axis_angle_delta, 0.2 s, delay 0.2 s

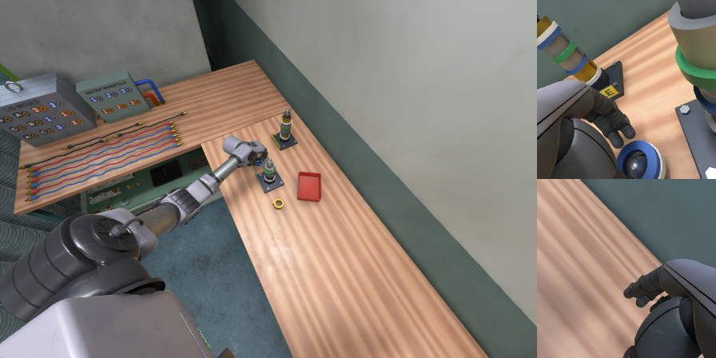R 291 -413 102, 0 0 -100, 100 0 0, 96, tips 15 -12 123, 26 105 124, 5 106 125, -16 106 122, -40 102 103. L 534 485 47, 2 0 -100, -100 0 -2, 46, tips 15 -15 124, 23 -76 125, 5 -75 125, -12 -43 56, -28 -40 50. Base. Head 48 62. Camera 203 47 879, 31 34 -89, 74 -67 0

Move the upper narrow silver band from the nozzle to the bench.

right position: 0.0 0.0 0.0
left position: -1.2 -3.0 7.4; gripper: 5.5; thumb: 0.0 0.3 0.0; index: 0.0 -0.5 0.0; middle: 0.0 -0.6 0.0; ring: 0.0 0.2 0.6; little: 0.1 0.3 0.7
base: 0.0 0.0 0.0
head: -0.2 0.0
